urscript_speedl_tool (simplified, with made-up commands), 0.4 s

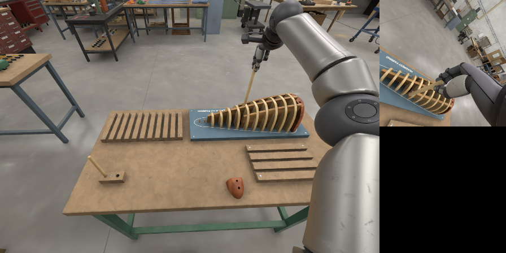R 247 263 555, 1 100 2, 24 -2 97, 3, tips 13 31 104, 20 50 105, 6 45 105, -9 36 47. Base. Camera 649, 0 72 69, 100 0 0

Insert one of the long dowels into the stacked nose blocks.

speedl(in_tool([-0.002, 0.000, 0.000, 0.00, 0.00, 0.00]), a=5)
rq_move(255)
set_thumb([0.000, 0.000, 0.000])
set_index([0.000, 0.000, 0.000])
set_middle([0.000, 0.000, 0.000])
set_ring([0.000, 0.000, 0.000])
set_base([0.080, -0.253, 0.013])
